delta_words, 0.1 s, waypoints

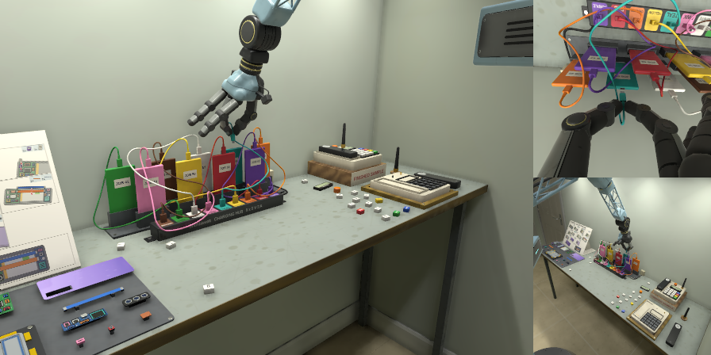R -96 192 1128, -29 92 25, -75 -5 -66, 0, tips 0 -11 175, 30 124 157, 0 13 178, -30 125 157. Base. Camera 1231, 0 29 96, 100 0 0

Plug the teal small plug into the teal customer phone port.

R down 9 away 2 tipaway 1 ccw 1 tipleft 3 close 1t500504498i500500500m500491496r500502498 B500500500
